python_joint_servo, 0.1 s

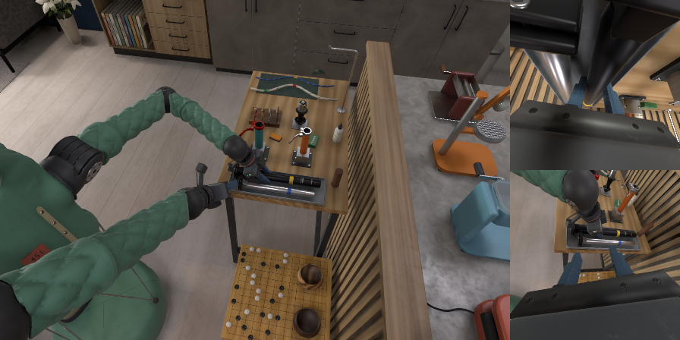R joints 131 -1 -119 114 17 -9 -102, 542 383 206, 12 81 -57, 86 20 47, 50. L joints -23 73 24 128 49 -77 41, 609 600 24, 54 21 -81, -21 97 11, 31. Torso joints 502. Camera 855 -146 1051, -23 58 -78, 93 38 0
right.servo_j([2.292, -0.015, -2.078, 1.986, 0.305, -0.153, -1.786])
right.gripper.move(0.050)
left.servo_j([-0.400, 1.266, 0.420, 2.231, 0.860, -1.348, 0.707])
left.gripper.move(0.031)
torso.move(0.502)

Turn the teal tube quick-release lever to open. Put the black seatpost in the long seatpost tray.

left.servo_j([-0.397, 1.268, 0.416, 2.230, 0.860, -1.347, 0.709])
left.gripper.move(0.041)
